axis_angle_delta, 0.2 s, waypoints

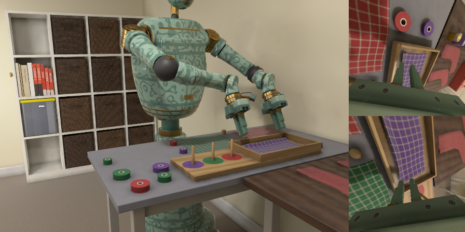R 505 -40 866, 46 -13 -88, 85 -23 48, 16. L 551 156 864, 46 -12 -88, 86 -22 47, 16. Base. Camera 1175 -952 1155, -75 63 -20, 64 76 -2

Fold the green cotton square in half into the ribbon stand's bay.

right position: -1.4 -0.3 1.9; rotation: 0.18 0.98 0.00 3.1; gripper: 2.4
left position: -1.4 -0.3 2.0; rotation: 0.16 0.99 -0.01 2.9; gripper: 2.3
base: 0.0 0.0 0.0
